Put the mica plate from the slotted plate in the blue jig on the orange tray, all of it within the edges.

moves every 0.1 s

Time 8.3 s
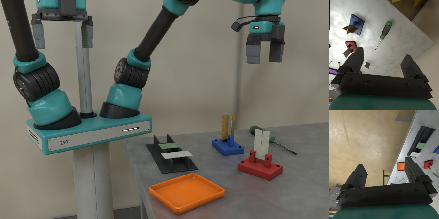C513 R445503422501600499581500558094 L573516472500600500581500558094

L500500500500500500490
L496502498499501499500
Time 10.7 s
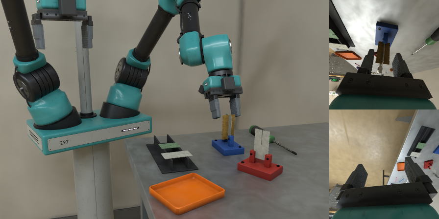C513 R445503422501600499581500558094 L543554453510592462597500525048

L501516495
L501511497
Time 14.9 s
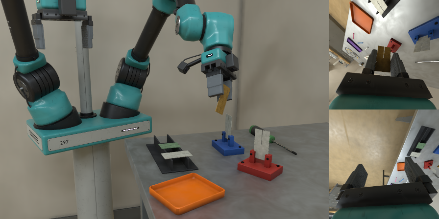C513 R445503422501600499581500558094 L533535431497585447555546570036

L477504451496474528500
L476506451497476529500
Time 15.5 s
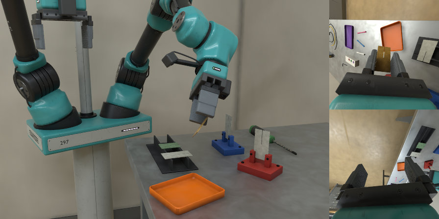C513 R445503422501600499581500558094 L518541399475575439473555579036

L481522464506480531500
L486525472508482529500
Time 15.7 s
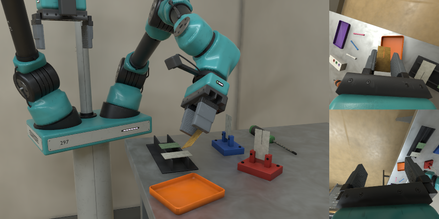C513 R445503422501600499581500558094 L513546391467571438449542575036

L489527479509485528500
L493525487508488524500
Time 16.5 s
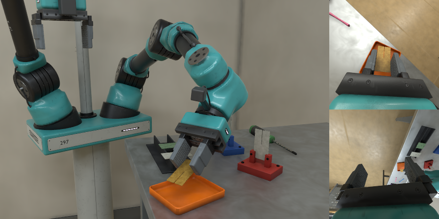C513 R445503422501600499581500558094 L509560384452564440422500563036

hold
hold
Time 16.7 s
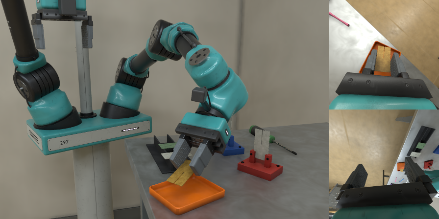C513 R445503422501600499581500558094 L509560384451563440422500563036

L500505500
L500511501
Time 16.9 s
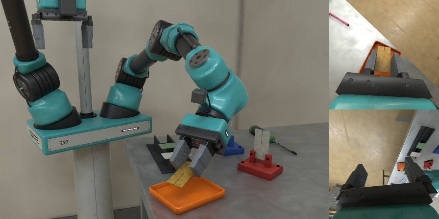C513 R445503422501600499581500558094 L509560384451563440422500563036

L499516501
L499516501
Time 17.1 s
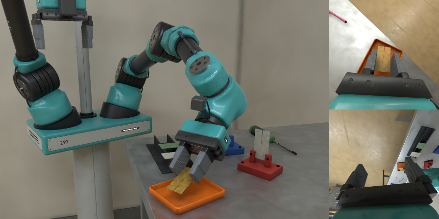C513 R445503422501600499581500558094 L509565384451563440422500563036

L500515501
L500512501
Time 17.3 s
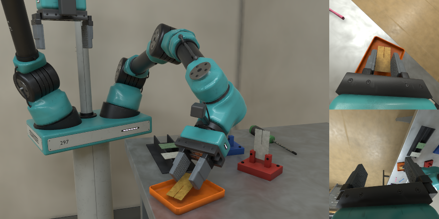C513 R445503422501600499581500558094 L509568385451563440422500563036

L500509500
L500505500
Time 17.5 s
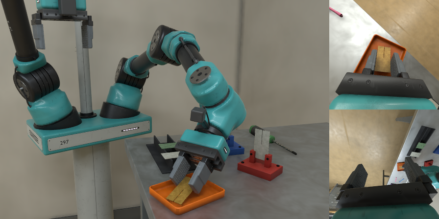C513 R445503422501600499581500558094 L509570385451563440422500563036

L500502500
hold
hold
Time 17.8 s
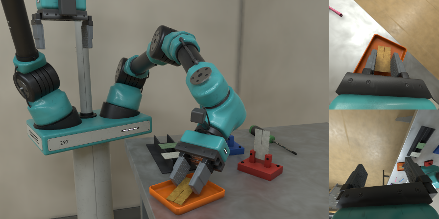C513 R445503422501600499581500558094 L509570385451563440422500563036

L500500500500500500508
hold
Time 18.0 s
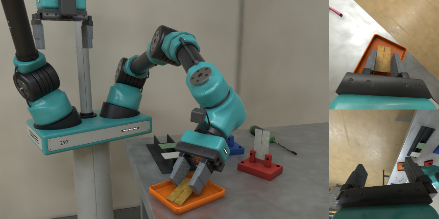C513 R445503422501600499581500558094 L509570385451563440422500563040

hold
hold
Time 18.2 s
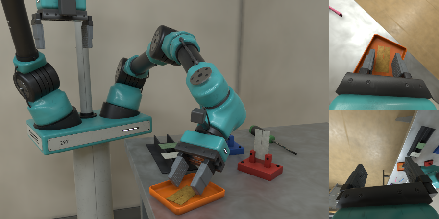C513 R445503422501600499581500558094 L509570385451563440422500563044

L500498500
L500495500
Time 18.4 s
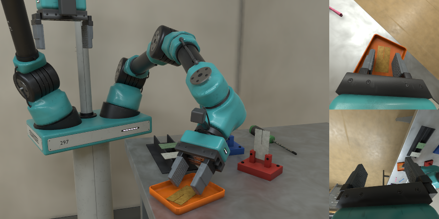C513 R445503422501600499581500558094 L509570385451563440422500563044

L500488501
L501480502
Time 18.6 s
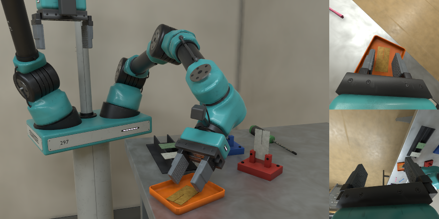C513 R445503422501600499581500558094 L509567385451563440422500563044

L504474505
L508470509
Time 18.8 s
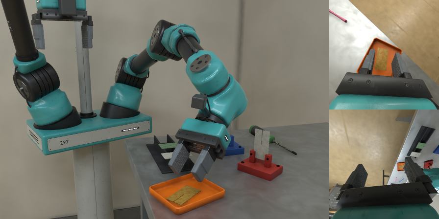C513 R445503422501600499581500558094 L509562386451563440422500563044

L510470512
L511471513
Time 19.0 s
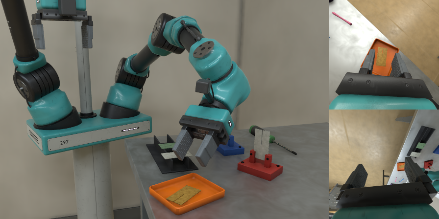C513 R445503422501600499581500558094 L512555388452563439422500563044

L509478512
L507484509
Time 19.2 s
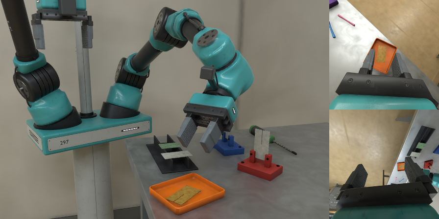C513 R445503422501600499581500558094 L514549391452563439422500563044

L504493505
L502497502
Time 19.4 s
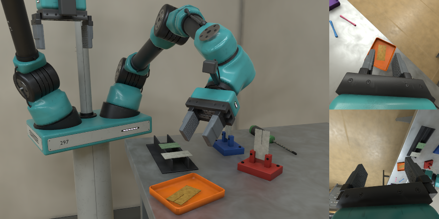C513 R445503422501600499581500558094 L515547392451563440422500563044

hold
hold
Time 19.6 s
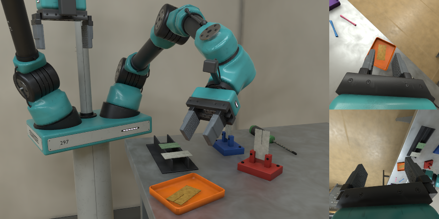C513 R445503422501600499581500558094 L515547392451563440422500563044

hold
hold
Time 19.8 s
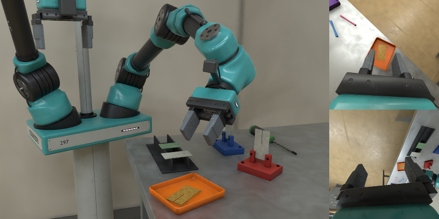C513 R445503422501600499581500558094 L515547392451563440422500563044

hold
hold
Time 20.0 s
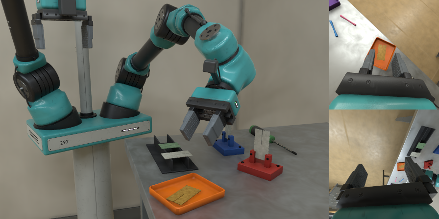C513 R445503422501600499581500558094 L515548392451563440422500563044

hold
hold
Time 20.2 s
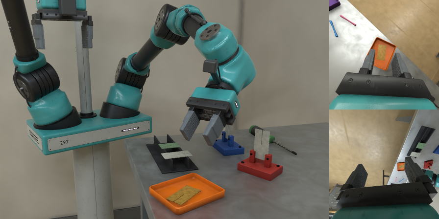C513 R445503422501600499581500558094 L515548392451563440422500563044

done
